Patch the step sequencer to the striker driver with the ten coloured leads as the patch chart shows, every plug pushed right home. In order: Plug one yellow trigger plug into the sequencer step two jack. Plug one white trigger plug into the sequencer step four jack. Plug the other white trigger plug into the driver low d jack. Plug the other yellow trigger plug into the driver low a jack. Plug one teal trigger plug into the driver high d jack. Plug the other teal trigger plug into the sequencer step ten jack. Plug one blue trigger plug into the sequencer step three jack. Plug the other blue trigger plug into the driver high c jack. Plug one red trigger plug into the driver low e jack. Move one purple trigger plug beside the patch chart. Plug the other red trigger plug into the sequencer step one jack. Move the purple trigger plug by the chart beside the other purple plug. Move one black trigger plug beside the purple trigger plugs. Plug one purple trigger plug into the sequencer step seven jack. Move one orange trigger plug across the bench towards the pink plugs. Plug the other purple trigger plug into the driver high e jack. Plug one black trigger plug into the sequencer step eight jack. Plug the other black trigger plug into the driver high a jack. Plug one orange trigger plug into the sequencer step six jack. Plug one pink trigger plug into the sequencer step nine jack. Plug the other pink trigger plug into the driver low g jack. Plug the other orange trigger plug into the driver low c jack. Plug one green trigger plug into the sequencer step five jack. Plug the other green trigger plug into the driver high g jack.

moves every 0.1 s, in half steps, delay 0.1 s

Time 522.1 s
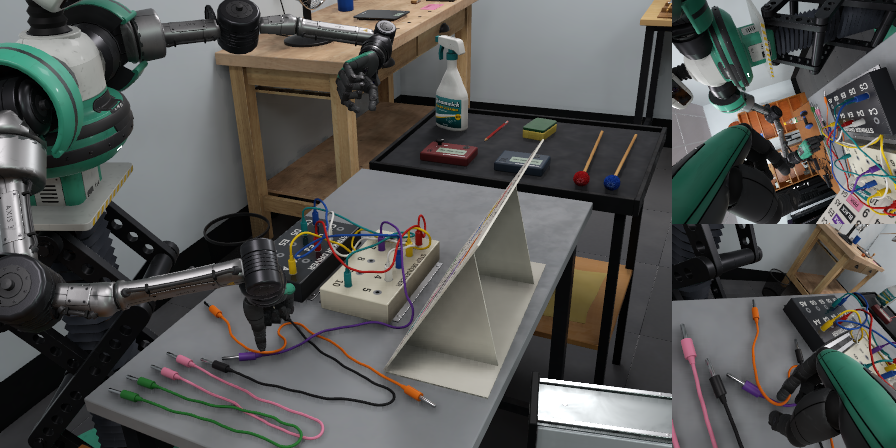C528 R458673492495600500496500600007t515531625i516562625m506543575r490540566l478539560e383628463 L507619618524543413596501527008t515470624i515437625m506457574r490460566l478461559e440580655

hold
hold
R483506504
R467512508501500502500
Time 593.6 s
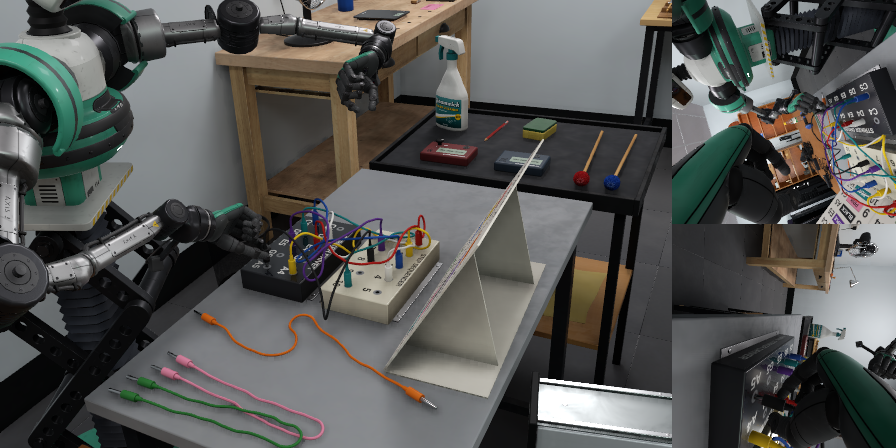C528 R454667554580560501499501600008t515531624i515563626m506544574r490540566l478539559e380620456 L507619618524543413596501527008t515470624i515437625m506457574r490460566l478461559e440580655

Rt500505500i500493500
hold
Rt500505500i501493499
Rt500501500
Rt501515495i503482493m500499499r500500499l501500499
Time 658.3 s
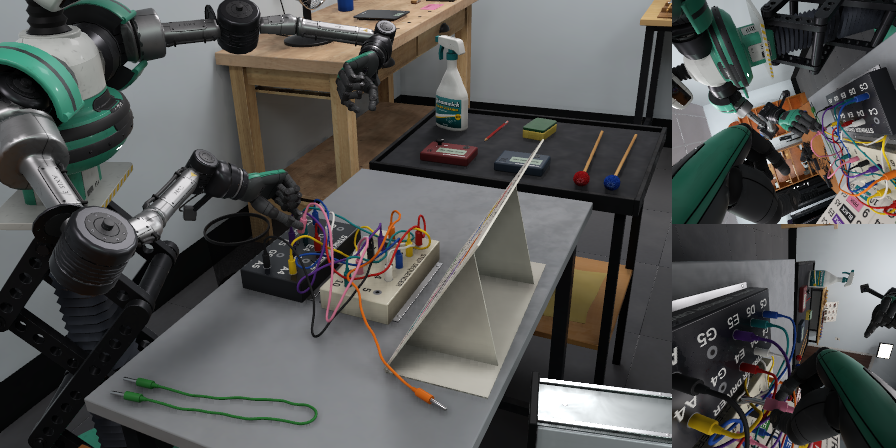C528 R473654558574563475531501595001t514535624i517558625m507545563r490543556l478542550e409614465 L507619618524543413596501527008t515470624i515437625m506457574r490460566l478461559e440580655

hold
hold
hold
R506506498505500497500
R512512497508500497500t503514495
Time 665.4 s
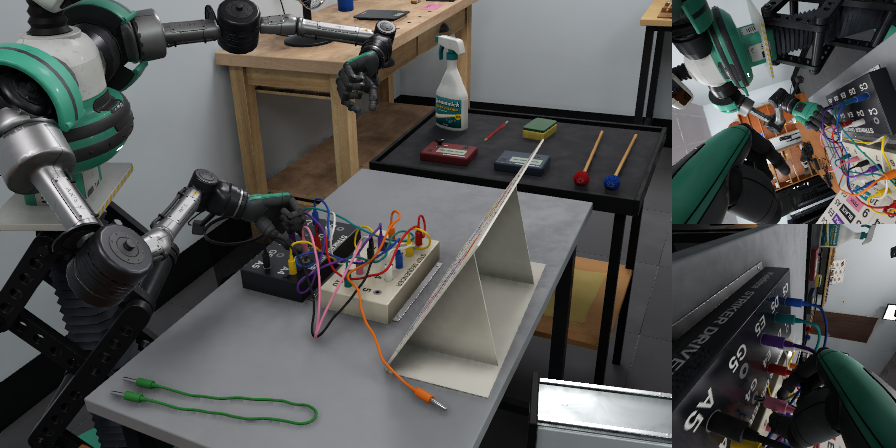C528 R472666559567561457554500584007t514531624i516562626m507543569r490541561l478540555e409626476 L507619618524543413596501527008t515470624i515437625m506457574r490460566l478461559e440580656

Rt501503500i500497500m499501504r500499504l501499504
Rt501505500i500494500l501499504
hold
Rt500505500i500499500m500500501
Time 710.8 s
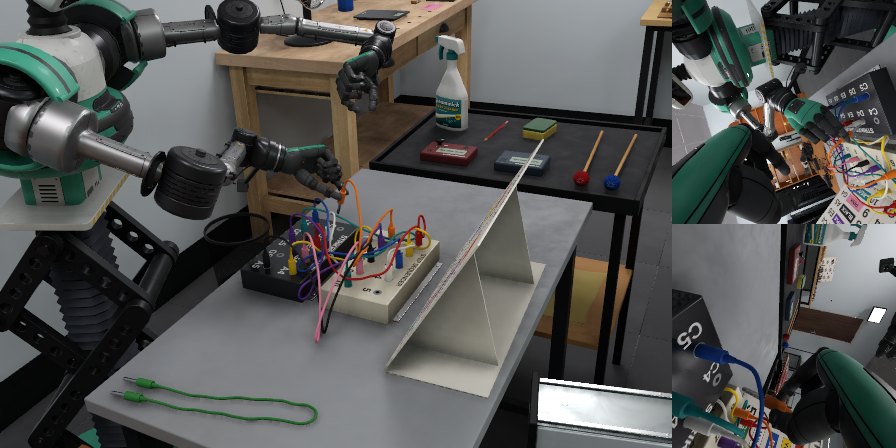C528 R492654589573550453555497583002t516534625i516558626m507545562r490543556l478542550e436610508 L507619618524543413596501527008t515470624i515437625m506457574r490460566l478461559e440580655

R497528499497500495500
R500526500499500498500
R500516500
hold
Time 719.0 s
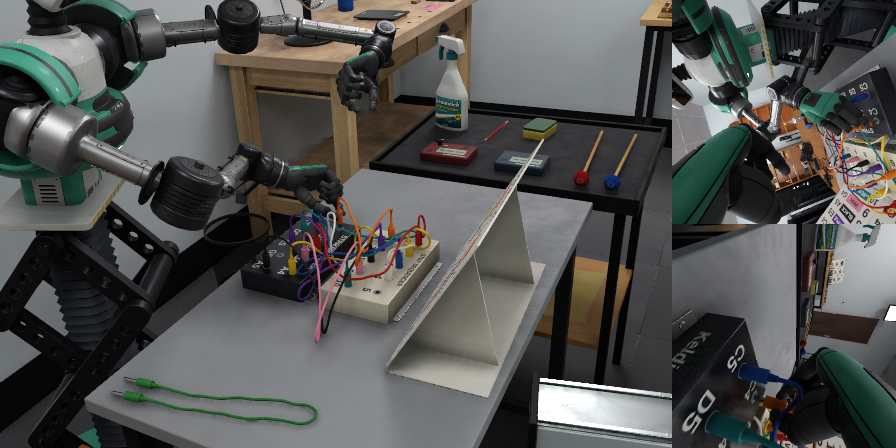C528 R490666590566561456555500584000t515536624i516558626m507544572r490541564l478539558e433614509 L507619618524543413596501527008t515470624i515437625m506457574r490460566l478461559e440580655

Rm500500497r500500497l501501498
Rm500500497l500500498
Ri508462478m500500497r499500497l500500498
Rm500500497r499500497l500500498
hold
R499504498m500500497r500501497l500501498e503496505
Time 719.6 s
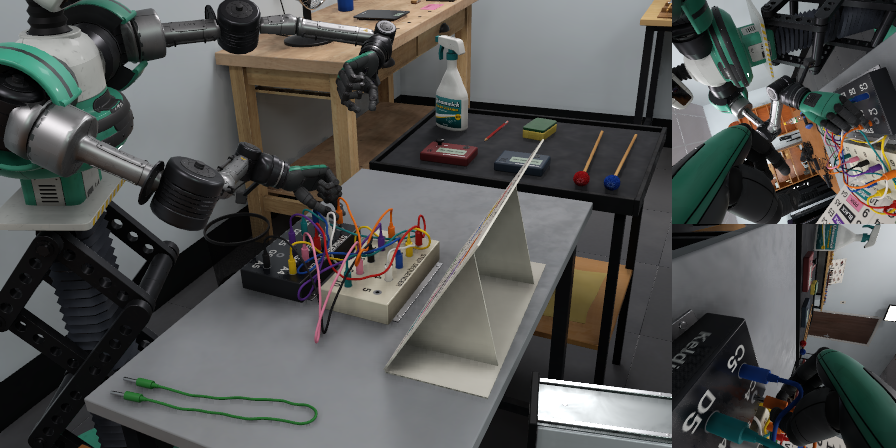C528 R490666590566561456555500584000t515536624i516558626m507544568r490540560l479540554e433614509 L507619618524543413596501527008t515470624i515437625m506457574r490460566l478461559e440580655

R499510498
R499516498m500500497l500501498
R499520498
R499524498m500501498r500501499l500501499
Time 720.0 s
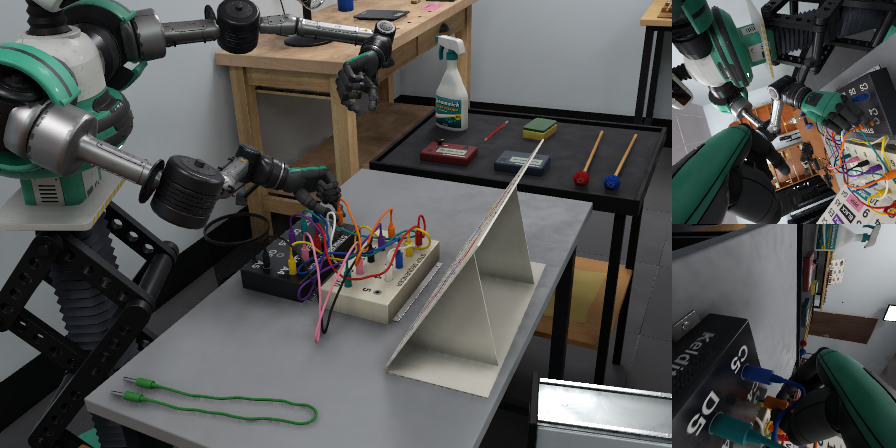C528 R490667590567560456555499584000t514537623i516559626m507544564r490541557l478541552e433614509 L507619618524543413596501527008t515470624i515437625m506457574r490460566l478461559e440580655

R499526498
R499528498
R501524497
R499520496
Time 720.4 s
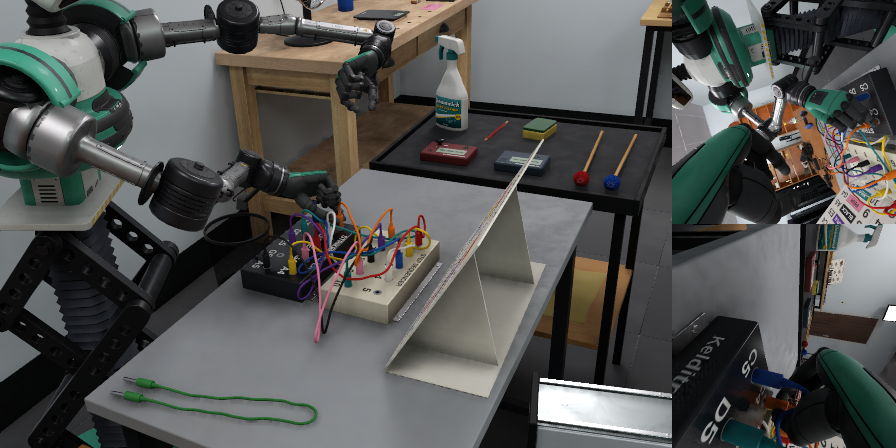C528 R490670591567560457555499584000t513537623i516559626m507545563r490542556l478542551e433615510 L506619618524543413596501527008t515470624i515437625m506457574r490460566l478461559e440580655

hold
R499514496
hold
Rt506534483r500501500
R499506498t505526489i506470486m500500502r500500501l500499501
R499500498t503508497i502489495m499498507r500499503l500499502
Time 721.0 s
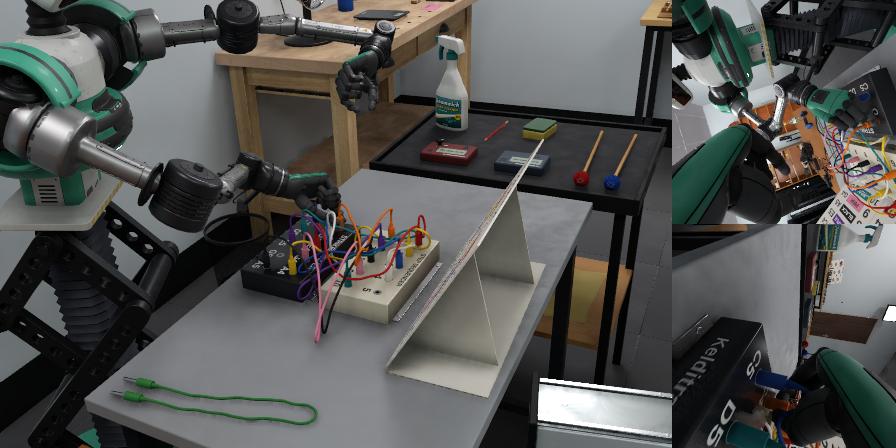C528 R490671591567560457555499584000t513537623i516559626m507545563r490542556l478542551e433616510 L506619618524543413596501527008t515470624i515437625m506457574r490460566l478461559e440580655

R500500500t502495500i500503499m499499507r500498508l501498507
R498500501t502494501i500505500m499499508r500499505
R492494503t501494501i499505500m500500505
R487482506t501495501m500499504r500500502l500499502
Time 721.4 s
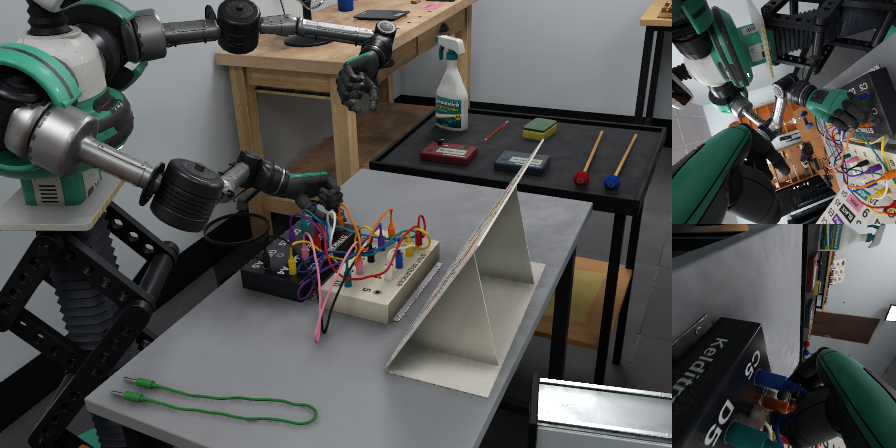C528 R489670591566561456555500583006t514532624i516562625m506544571r490541563l479540558e433616510 L507619618524543413596501527008t515470624i515437625m506457574r490460566l478461559e440580655

R482464512t501496501i499501500m500500502l500500502
R477446516i500499500r500500502e510482508
R476426514501500502500t502499500i500499500r500500502e514472500
R479416502503498508500t501501500e516468484
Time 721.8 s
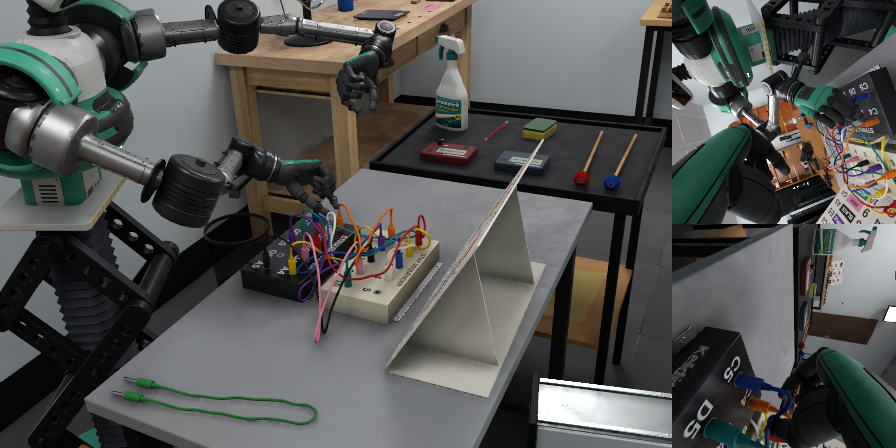C528 R485662593566561457555500584011t515528625i515564625m506544574r490541565l478539560e434614511 L507619618524543413596501527008t515470624i515437625m506457574r490460566l478461559e440580655

R483424478511496524500t500502499e509470450
R483436458520492537500t499502500e498472419
R483444444526490545500e488472401
R480450436527488550500
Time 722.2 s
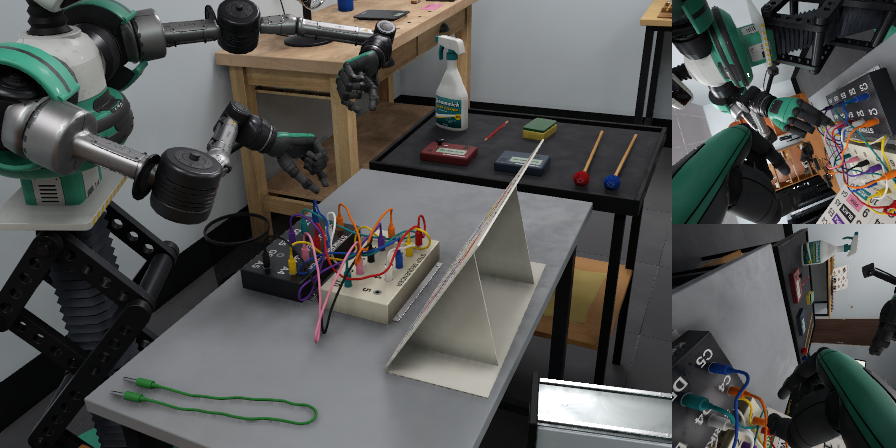C528 R481648589556576466551501586009t515529624i515563625m506544574r490540566l478540560e435608501 L507619618524543413596501527008t515470624i515437625m506457574r490460566l478461559e440580655

R480456431526490552500
R480460431524490549500
R473472422521492541500
R466486412515494533500
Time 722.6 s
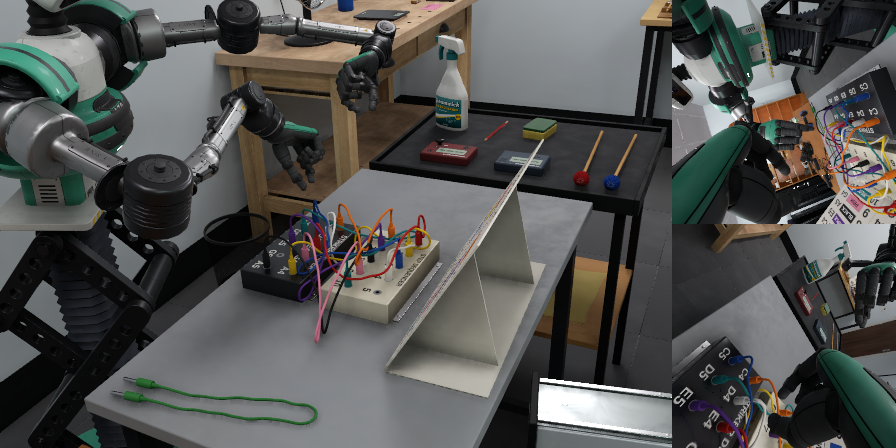C528 R474639573526596487543501590009t515530625i515563625m506544574r490540566l478540560e427602477 L507619618524543413596501527008t515470624i515437625m506457574r490460566l478461559e440580655

R462496402511494526500
R463498399509496523500
R463500399510496522500
R460502399509496523500e419470427
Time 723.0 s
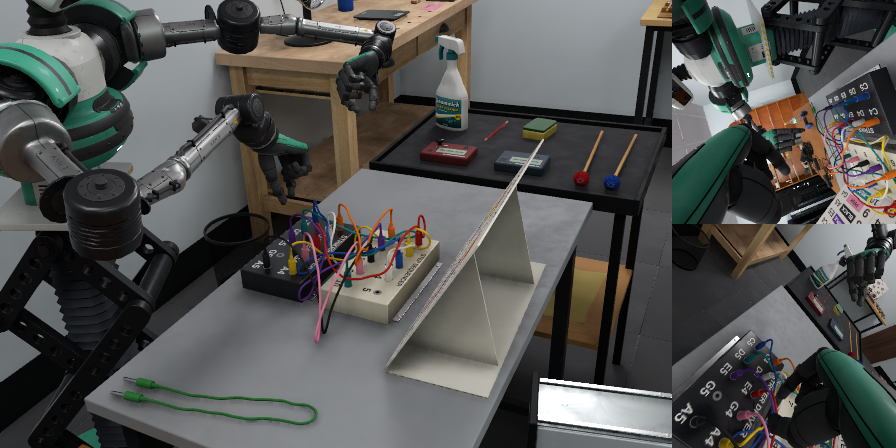C528 R467639556512599494540501592009t515530625i515563625m506544574r490540566l478540560e417599464 L507619618524543413596501527008t515470624i515437625m506457574r490460566l478461559e440580655

R460502399509496523500e418466437
R461502401507496522500e417466446
R459512402507498517500
R456520404503498512500
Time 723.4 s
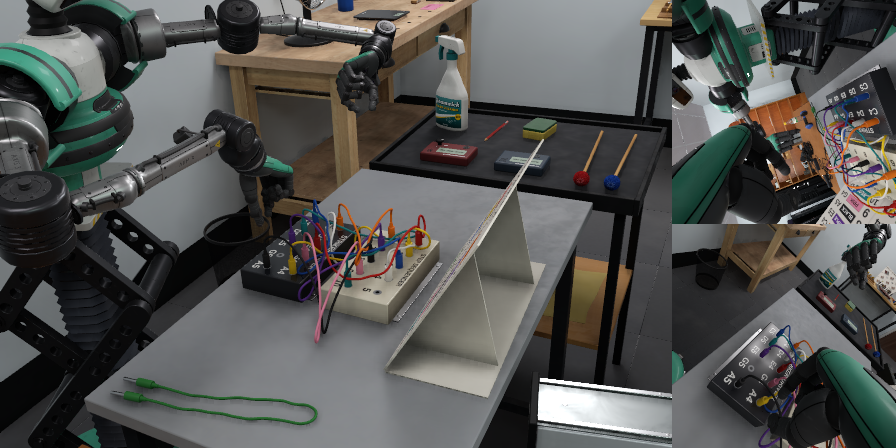C528 R458639536498600500536501593009t515530625i515563625m506544574r490540566l478540560e399593450 L507619618524543413596501527008t515470624i515437625m506457574r490460566l478461559e440580656

R453528406
R451532410
R452536412
R450536413
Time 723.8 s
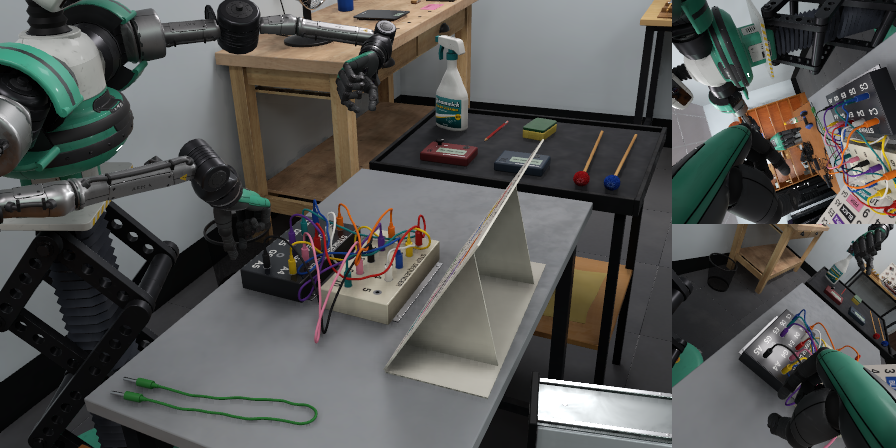C528 R448645517494600501536501593009t515530625i515563625m506544574r490540566l478540560e381585444 L507619618524543413596501527008t515470624i515437625m506457574r490460566l478461559e440580655

R449536411
R451534410
R450536413
R450536416500500500500
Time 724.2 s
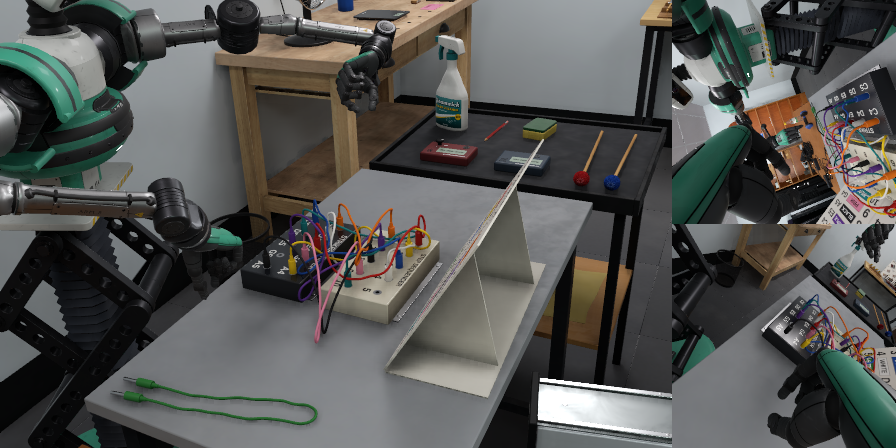C528 R436654497494600501536501593009t515530625i515563625m506544574r490540566l478540560e362572443 L507619618524543413596501527008t515470624i515437625m506457574r490460566l478461559e440580655

R444542422e455472509
R440548430e462482509
R435552438e467486508
R436552442
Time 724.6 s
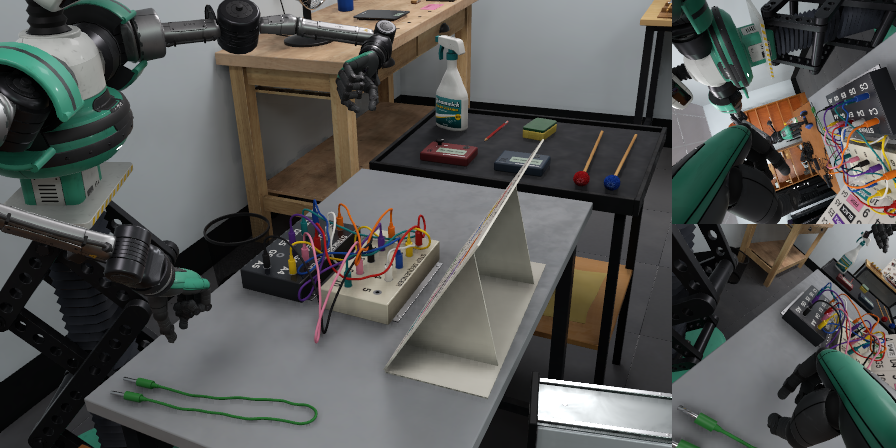C528 R425662483494600501536501593009t515530625i515563625m506544574r490540566l478540560e356568445 L507619618524543413596501527008t515470624i515437625m506457574r490460566l478461559e440580655

R448540453
R464528469
R483514485
hold
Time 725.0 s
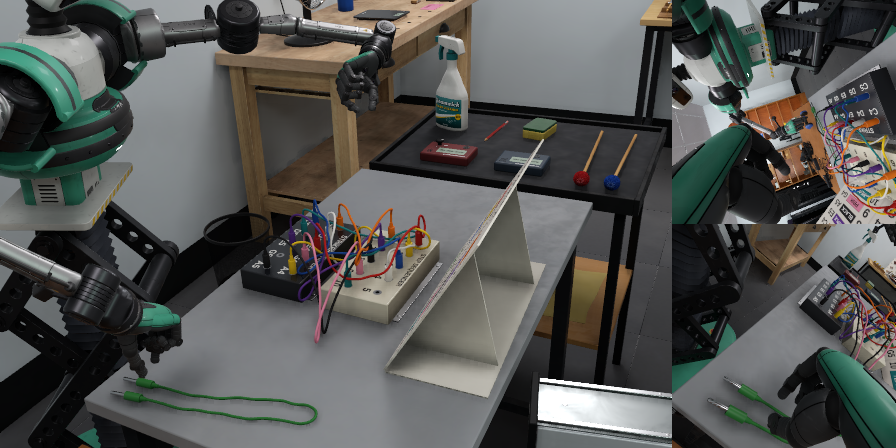C528 R415670475494600501536501593009t515530625i515563625m506544574r490540566l478540560e351566446 L507619618524543413596501527008t515470624i515437625m506457574r490460566l478461559e440580655

hold
hold
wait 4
R493512512502500499500
R484528523502498499500
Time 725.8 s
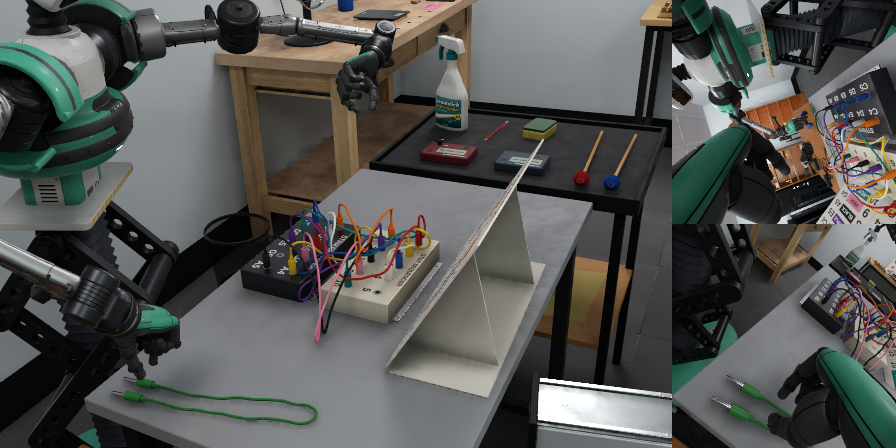C528 R415670475494600501535502593009t515530625i515563625m506544574r490540566l478540560e351566446 L507619618524543413596501527008t515470624i515437625m506457574r490460566l478461559e440580655

R477540533502496499500
R475546534502496499500
R483544524502496499500
R492538513
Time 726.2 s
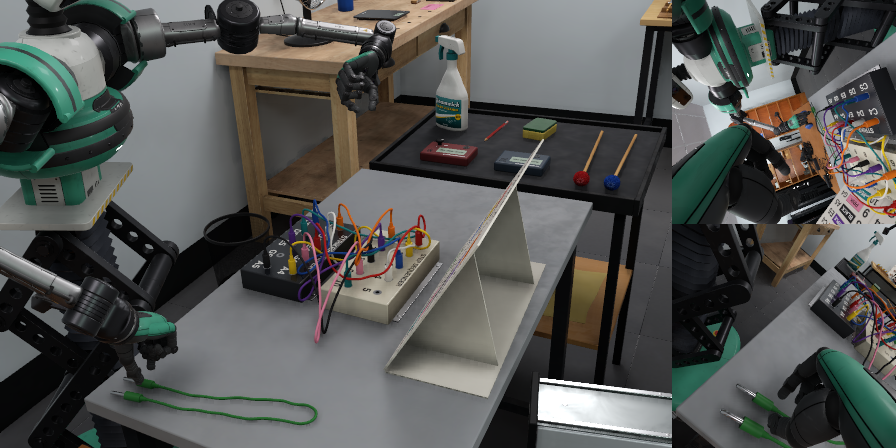C528 R411678481495600502534500594009t515530625i515563625m506544574r490540566l478540560e354568445 L507619618524543413596501527008t515470624i515437625m506457574r490460566l478461559e440580655

R498528504
R498520501
hold
hold
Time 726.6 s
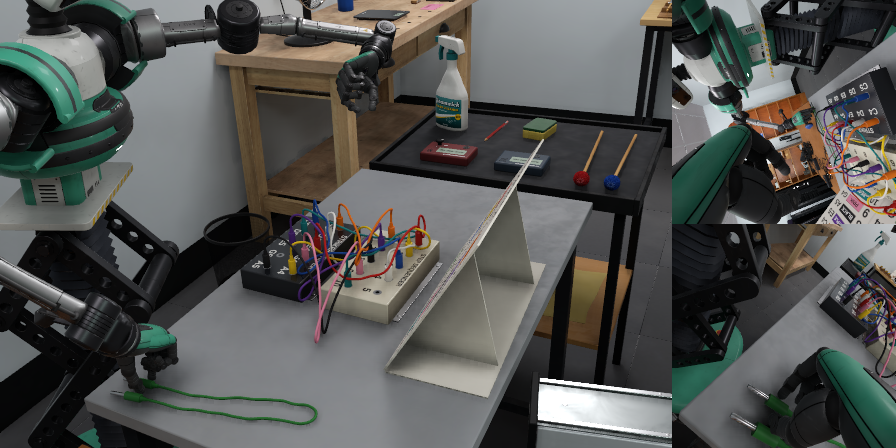C528 R411684482495600502533500595009t515530625i515563625m506544574r490540566l478540560e357572444 L507619618524543413596501527008t515470624i515437625m506457574r490460566l478461559e440580655

hold
hold
Rt500506500i500496500
hold
Ri501495500
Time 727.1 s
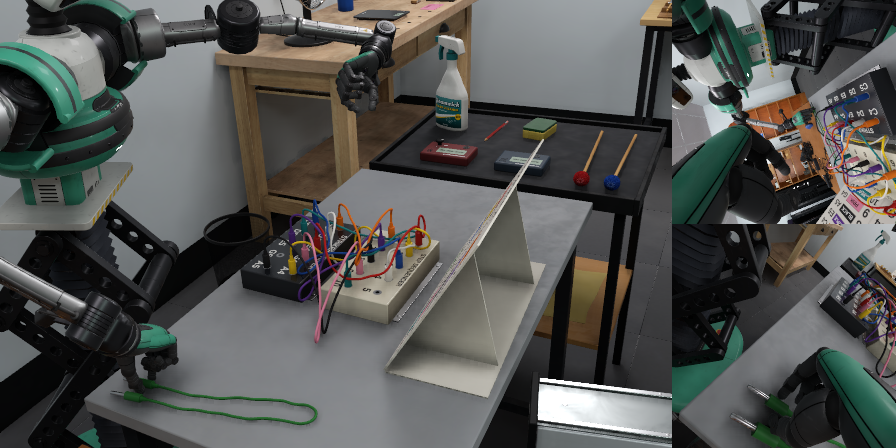C528 R411684482495600502533500595008t515530625i515563625m506544574r490540566l478540560e357572444 L507619618524543413596501527008t515470624i515437625m506457574r490460566l478461559e440580655

Rt500508499i501495500
Rt500509499i500495500
Rt500507499i499500500
Rt501509497i501494498m500500499l500500499
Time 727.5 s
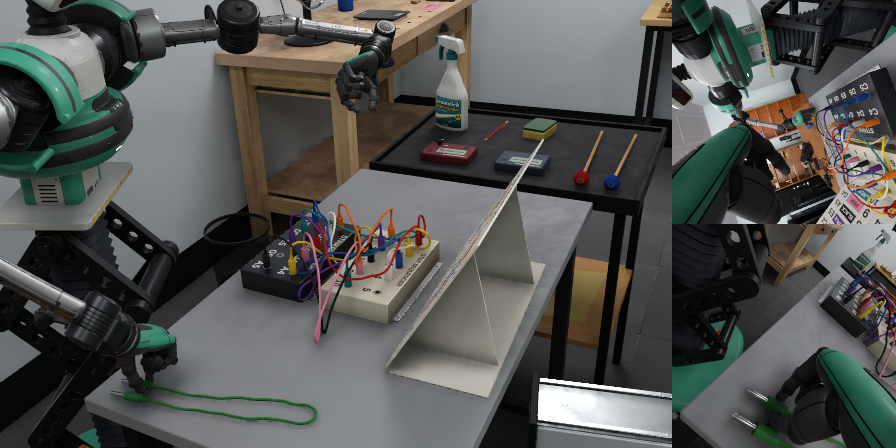C528 R410684482495600501533500595004t515532626i516558626m506544574r490540566l478540560e357571444 L507619618524543413596501527008t515470624i515437625m506457574r490460566l478461559e440580655

Rt501514495i502489495m500500497r500500497l500500498
Rt502518494i503485494l501500497
Rm500500497
Rm500500497r500500497l501501498
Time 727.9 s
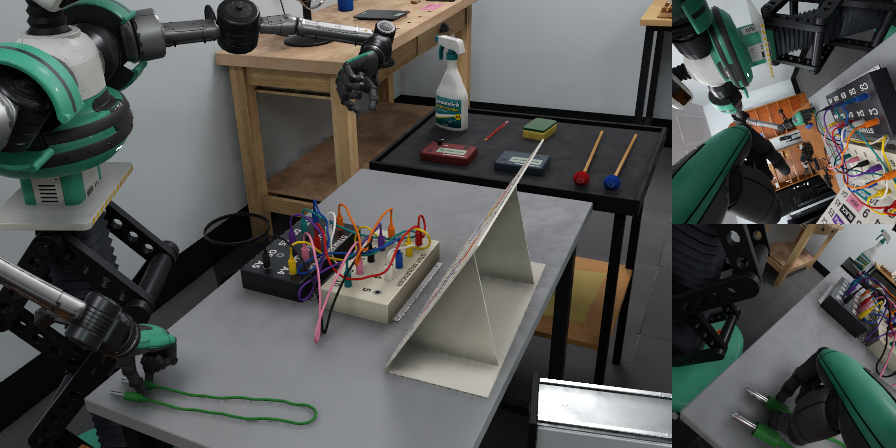C528 R410684482495600501533500595002t515533625i516557625m506544572r490540564l478540558e357572444 L507619618524543413596501527008t515470624i515437625m506457574r490460566l478461559e440580655

Rm500500497l501500498
Ri501487495m500500497r500500497l500500498
Rm500500497r500500497l500500498
R501504502503500505500
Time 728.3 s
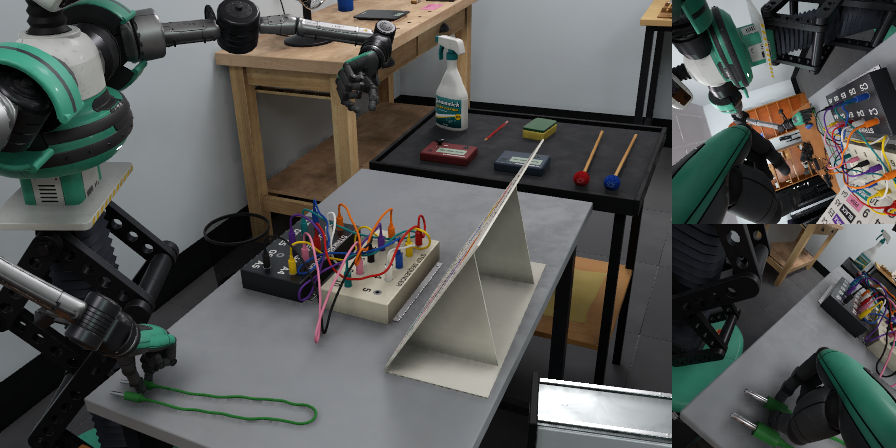C528 R410684482495600501533500595002t515533625i517557625m506544569r490540561l479540555e357572444 L507619618524543413596501527008t515470624i515437625m506457574r490460566l478461559e440580655

R504504499506500515500m500500497r500501497l500501498
R506504498511500526500
R509504499513500533500m500500497l500501498
R509506499513500537500r499501499l500501498
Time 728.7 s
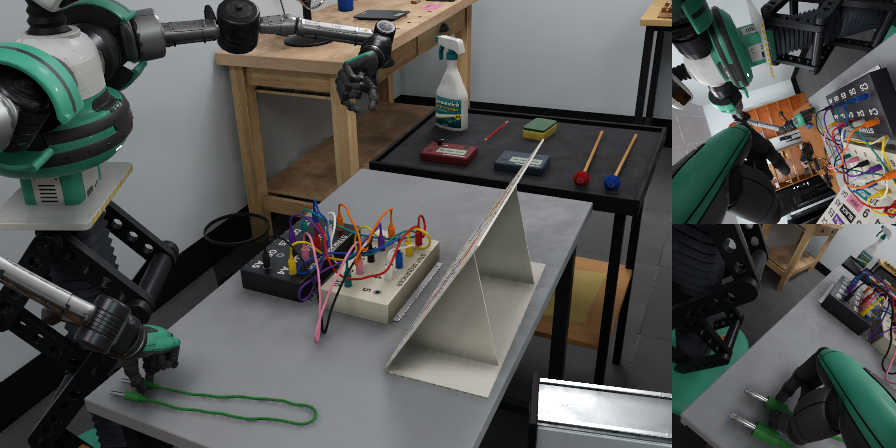C528 R411684482482598506533500595002t515534625i516557625m506544565r491541557l479541553e362575443 L507619618524543413596501527008t515470624i515437625m506457574r490460566l478461559e440580655

R509506499514500539500
R508506497514500539500m500501499r499501499
R508508497514500539500
R508508497512500538500
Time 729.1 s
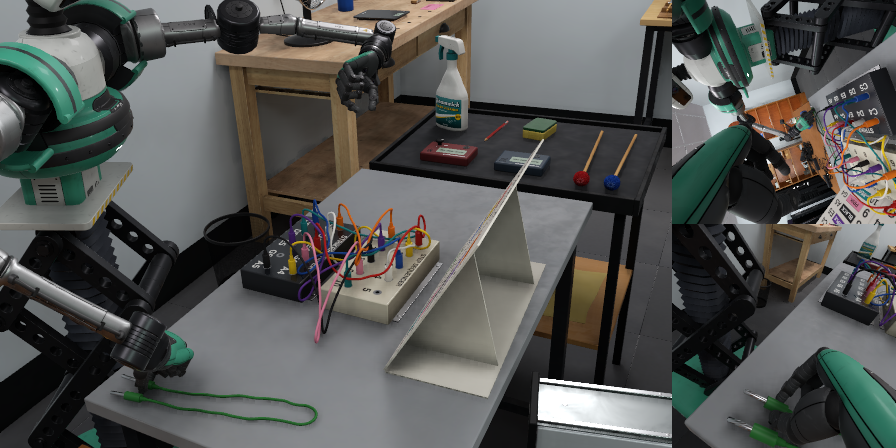C528 R412684482460591514533499594002t515534625i516557625m506544564r490542557l478542551e369581443 L507619618524543413596501527008t515470624i515437625m506457574r490460566l478461559e440580655

R508508497512500538500
R508508497512500535500
R506508498511500531500
R503506498507498524500
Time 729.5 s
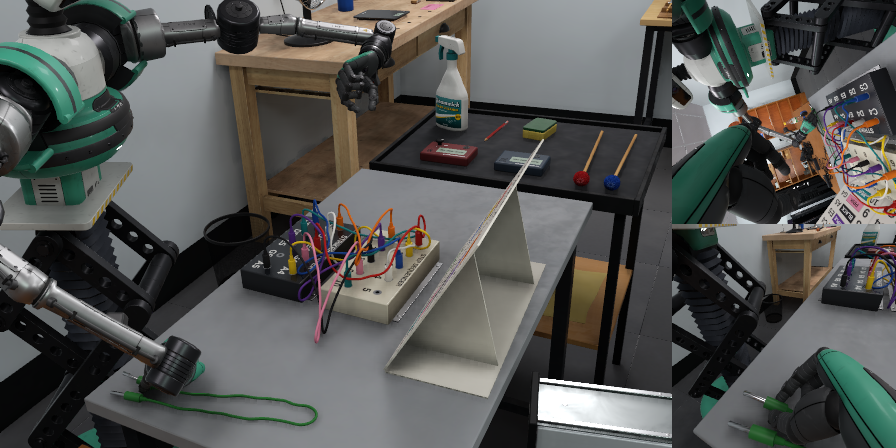C528 R412684482439576522533499594002t516534625i516557625m506545563r490542556l478542551e379591444 L507619618524543413596501527008t515470624i515437625m506457574r490460566l478461559e440580655

hold
Rt499517494r500501499
hold
hold
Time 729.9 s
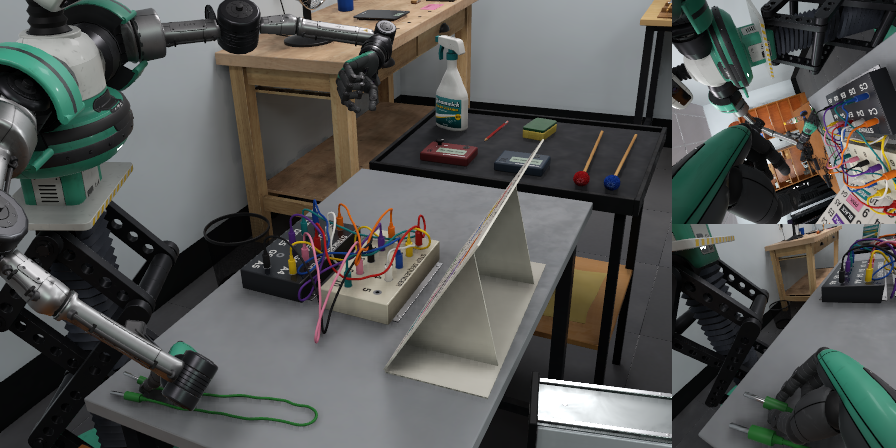C528 R413684482431568524532499595002t516534625i516557625m506545563r490542556l478542551e383594446 L507619618524543413596501527008t515470624i515437625m506457574r490460566l478461559e440580655

hold
hold
hold
R499496498
R499490498
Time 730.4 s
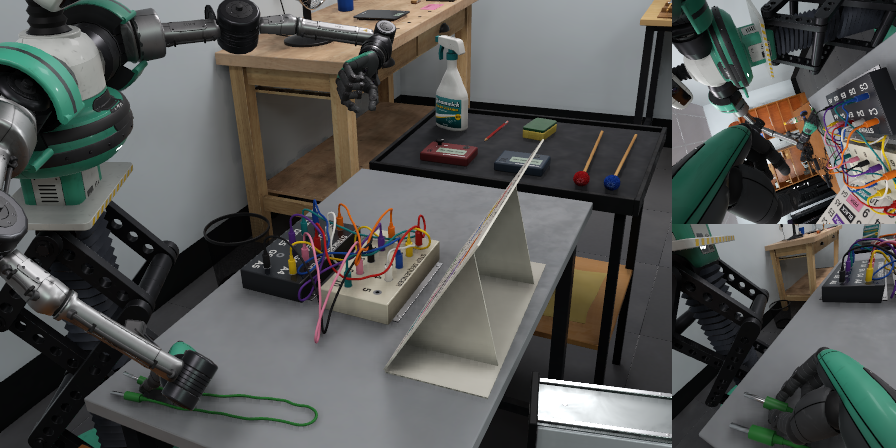C528 R413684482431568524532500595002t516534625i516557625m506545563r490543556l478542551e383594446 L507619618524543413596501527008t515470624i515437625m506457574r490460566l478461559e440580655

R500474500
R504456502501500497500
R516440509497500488500
R530430516493502478500
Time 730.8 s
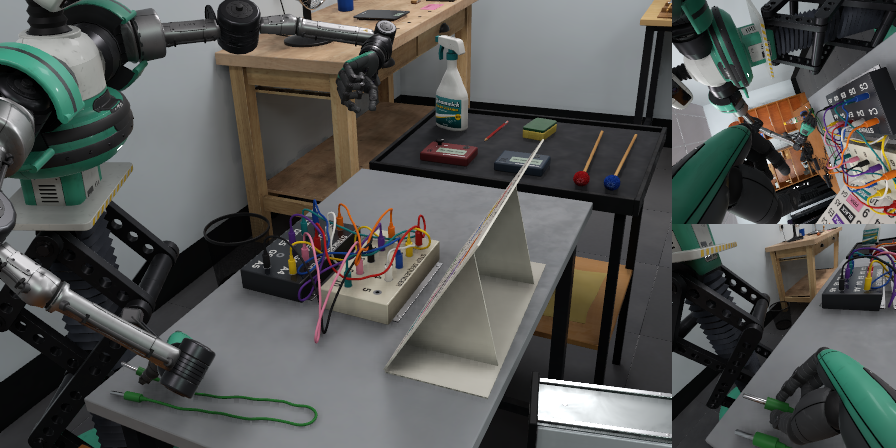C528 R414676482433571523532499595002t514534625i516558625m506545563r490543556l478542551e379589444 L507619618524543413596501527008t515470624i515437625m506457574r490460566l478461559e440580655

R539426522490502471500
R546426524491500465500
R547428526490500464500
R547428526490500464500
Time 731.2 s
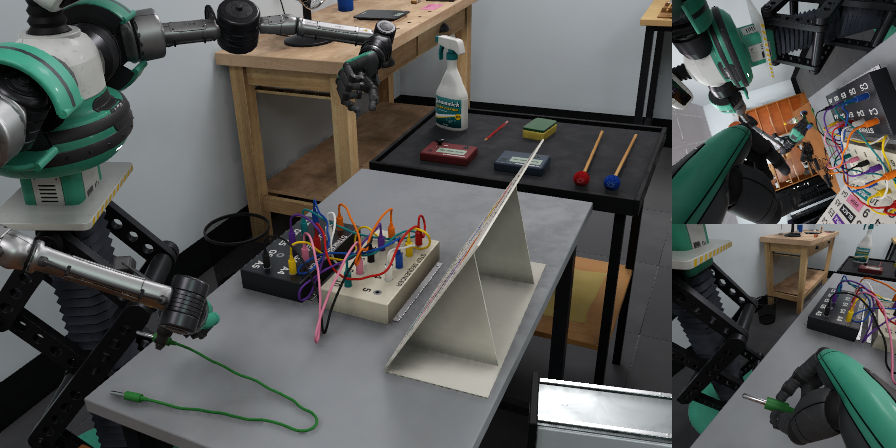C528 R422664486449584518532499595002t514535625i516558625m506545563r490543556l478542551e373582443 L507619618524543413596501527008t515470624i515437625m506457574r490460566l478461559e440580655

R549428525490500464500
R553432524488500462500
R565442524487500463500
R578452522488500465500
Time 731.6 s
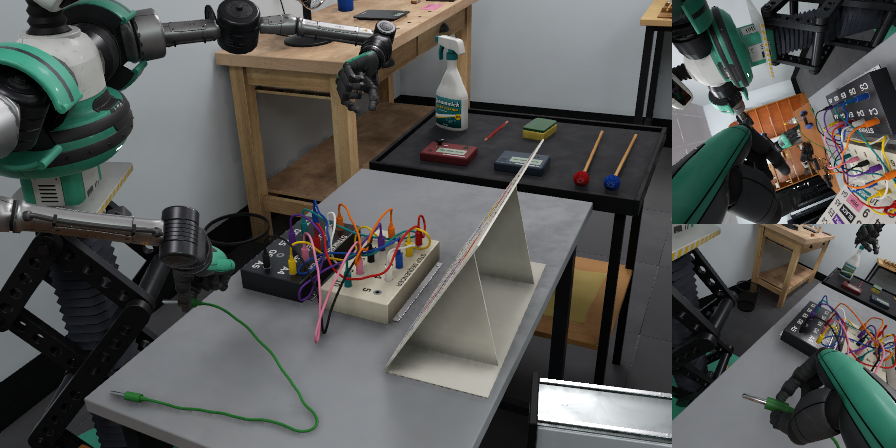C528 R434650491474596510532499595002t514535625i516558625m506545563r490543556l478542551e366577443 L507619618524543413596501527008t515470624i515437625m506457574r490460566l478461559e440580655

R591462520490500464500
R597466521490500464500
R598466523488500462500t503516495
R596468524488500462500
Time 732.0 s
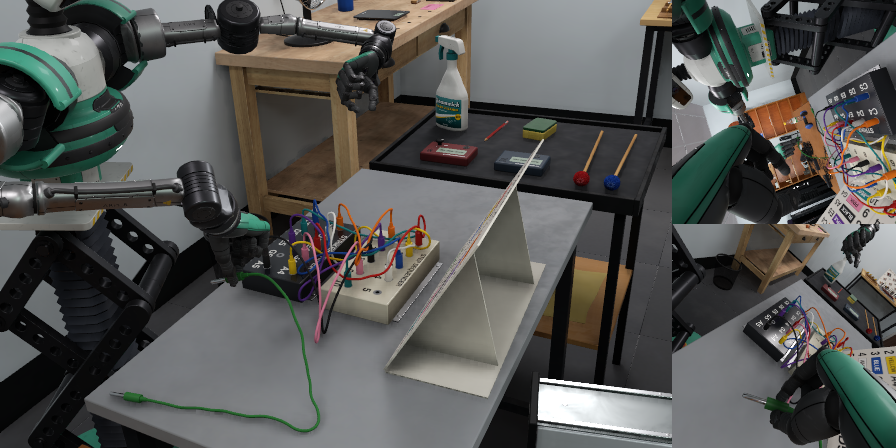C528 R454642495499600501532499595002t514535625i516558625m506545563r490543556l478542551e371579443 L507619618524543413596501527008t515470624i515437625m506457574r490460566l478461559e440580655

R597478528488502462500
R597488535488502462500
R594496542488500462500e560520513
R594500545487500463500e562518516
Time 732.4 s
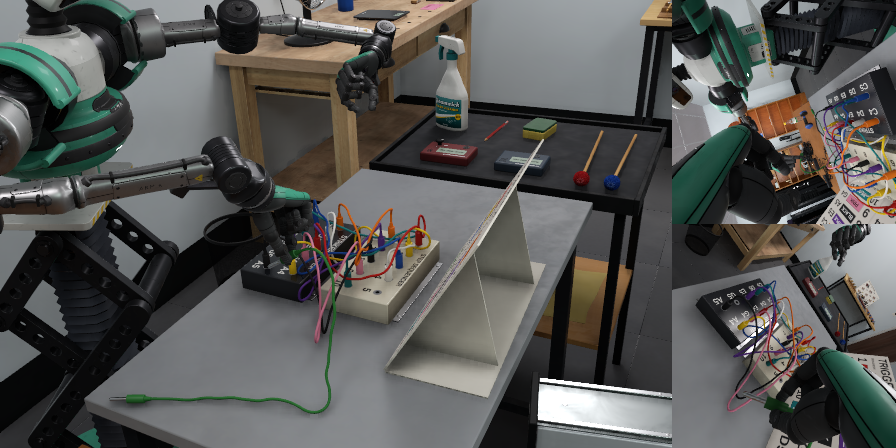C528 R478637502528596492532499595002t515534625i516558625m506545563r490543556l478542551e385584444 L507619618524543413596501527008t515470624i515437625m506457574r490460566l478461559e440580655

R595502547487500463500e565522521
R593504550488500462500e566522525
R580508559487500460500
R565512570487502460500
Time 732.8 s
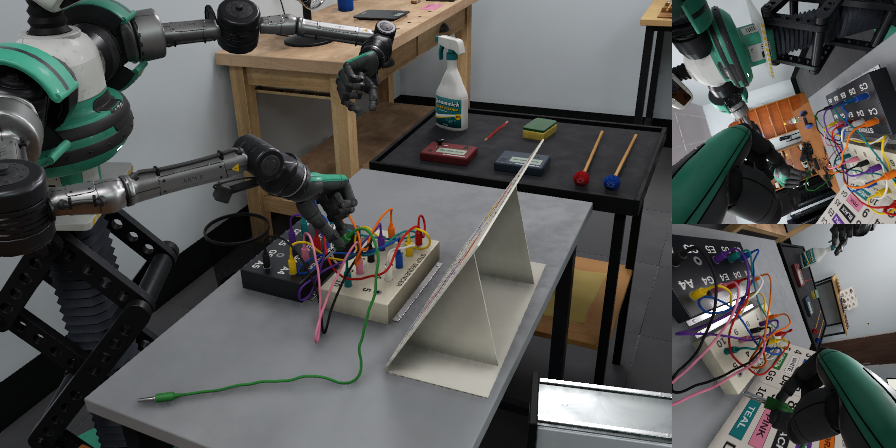C528 R496637510549586485532499595002t515534625i516558625m506545563r490543556l478542551e395587448 L507619618524543413596501527008t515470624i515437625m506457574r490460566l478461559e440580655

R547526572488500465500
R534540564490500468500
R521558541492500474500
R512570521494500480500
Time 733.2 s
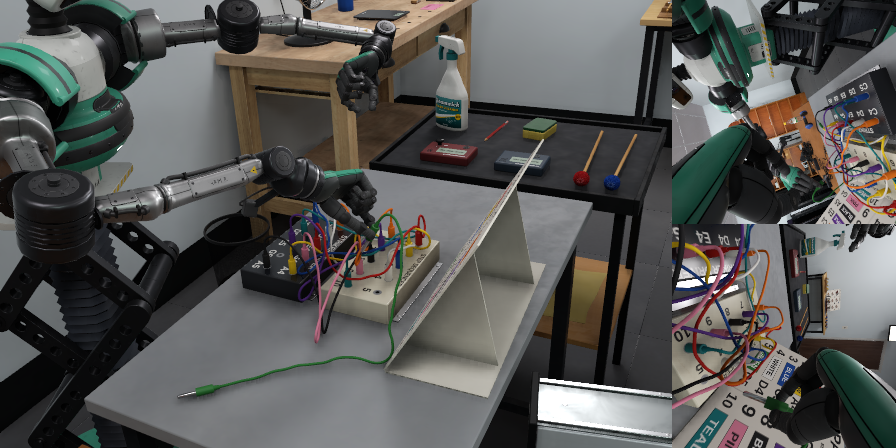C528 R506642524567571478532499595002t515534625i516558625m506545563r490543556l478542551e405594454 L507619618524543413596501527008t515470624i515437625m506457574r490460566l478461559e440580655

R507562507495500486500
R503546505498500489500
R503524501498500494500
hold
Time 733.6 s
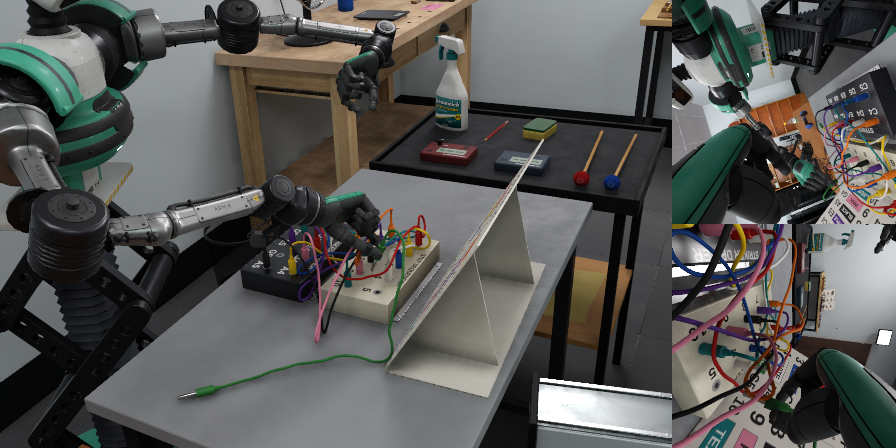C528 R508653525573564476532498595002t515534625i516558625m506545563r490543556l478542551e406603457 L507619618524543413596501527008t515470624i515437625m506457574r490460566l478461559e440580655

hold
R497500499
R497500499501500497500
R497504495503500491500
